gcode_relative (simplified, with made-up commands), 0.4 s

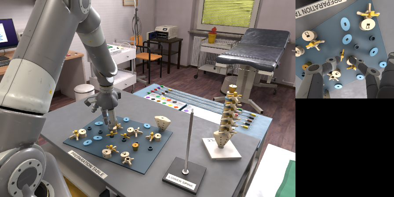R 449 389 865, 0 6 -100, 6 100 6, 25, tips 0 -25 176, 30 124 157, 0 23 178, -30 124 157. Base. Camera 111 -409 1405, 52 74 -43, 82 -57 1

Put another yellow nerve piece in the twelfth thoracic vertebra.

G91 G1 X9.0 Y-5.3 Z-14.3 A0.0 B0.1 C4.2 S24.5
